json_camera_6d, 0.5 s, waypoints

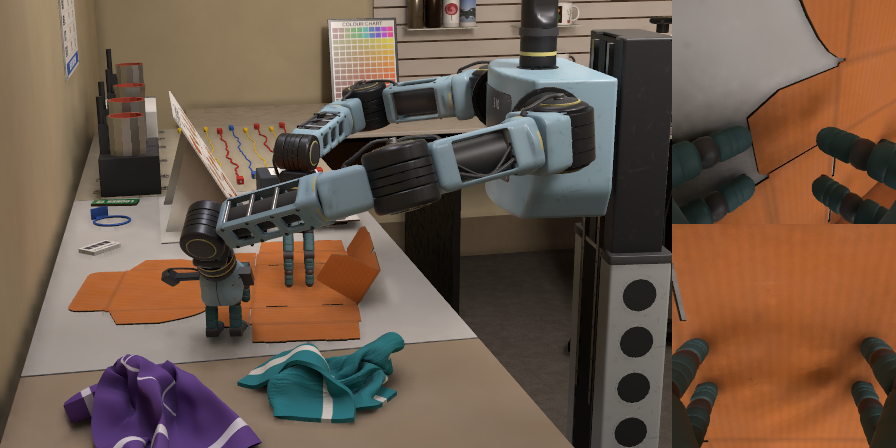R -69 84 1844, 0 97 26, 5 26 -96, 105, tips 19 -61 131, 19 61 131, -19 60 132, -19 -60 132. L -165 150 1613, 11 64 76, 4 -77 64, 37, tips 19 27 111, 19 -27 111, -19 -27 111, -19 27 111. Base. Camera 575, -2 -97 -26
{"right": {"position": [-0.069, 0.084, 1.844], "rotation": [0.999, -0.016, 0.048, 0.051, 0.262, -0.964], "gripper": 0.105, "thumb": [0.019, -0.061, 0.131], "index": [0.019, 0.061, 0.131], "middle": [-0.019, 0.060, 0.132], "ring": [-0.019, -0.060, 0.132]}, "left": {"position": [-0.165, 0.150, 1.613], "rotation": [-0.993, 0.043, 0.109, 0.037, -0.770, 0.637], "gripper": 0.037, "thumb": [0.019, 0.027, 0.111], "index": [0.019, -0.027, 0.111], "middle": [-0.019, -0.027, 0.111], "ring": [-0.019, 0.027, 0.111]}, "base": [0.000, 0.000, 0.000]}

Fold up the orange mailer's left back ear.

{"right": {"position": [-0.069, 0.094, 1.849], "rotation": [0.999, -0.027, 0.039, 0.045, 0.261, -0.964], "gripper": 0.067, "thumb": [0.019, -0.043, 0.134], "index": [0.019, 0.034, 0.134], "middle": [-0.019, 0.034, 0.134], "ring": [-0.019, -0.035, 0.135]}, "left": {"position": [-0.166, 0.148, 1.622], "rotation": [-0.993, 0.044, 0.109, 0.036, -0.769, 0.638], "gripper": 0.037, "thumb": [0.019, 0.026, 0.111], "index": [0.019, -0.027, 0.111], "middle": [-0.019, -0.026, 0.111], "ring": [-0.019, 0.027, 0.112]}, "base": [0.000, 0.001, -0.001]}
